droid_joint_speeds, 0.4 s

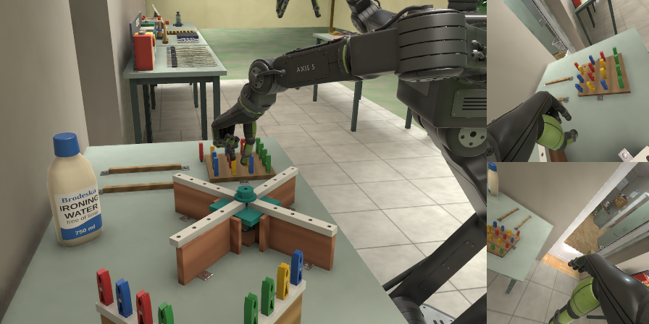R joints 105 81 -52 114 -86 107 -148, 353 -383 383, 0 0 -100, 100 0 0, 96, tips 15 -12 123, 21 106 124, 4 106 125, -13 107 122, -28 104 102. L joints 106 48 -117 99 96 -37 3, 532 168 113, 0 1 -100, -71 70 0, 10, tips 15 -29 124, 15 -64 125, 6 -44 74, -10 -40 66, -21 -39 60. Torso joints 426. Base. Camera 506 1062 464, 1 -93 -38, -100 -2 0

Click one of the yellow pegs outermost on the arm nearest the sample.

[0.00, 0.00, 0.00, 0.00, 0.00, 0.00, 0.00, 0.00, 0.000, 0.000, 0.000, 0.000, 0.000, 0.000, 0.000, 0.000, 0.000, 0.000, 0.000, 0.000, 0.000, 0.000, 0.000, -0.16, -0.35, 0.19, 0.22, -1.35, -0.52, 2.26, 0.90, 0.000, 0.000, 0.000, 0.000, 0.000, 0.000, 0.000, 0.000, 0.000, 0.000, 0.000, 0.000, 0.000, 0.000, 0.000, 0.000, 0.000, 0.000, 0.000]
